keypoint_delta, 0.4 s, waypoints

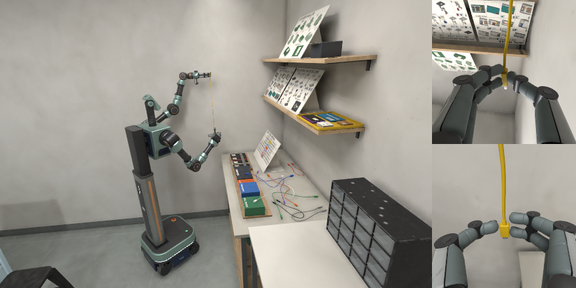R -70 702 2129, -8 16 98, 100 -1 8, 14, tips 0 -16 129, 12 15 131, -12 15 131. L -73 131 2119, 100 2 -6, 6 0 100, 3, tips 0 12 145, 12 -9 147, -12 -8 146. Base. Camera 1800, -3 35 93, 100 8 0

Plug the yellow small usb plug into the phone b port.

R500500500509500501491500499t500503500i500492500m500495500 L500500500500500495500500504t500488495i500510496m500510496 B500500500
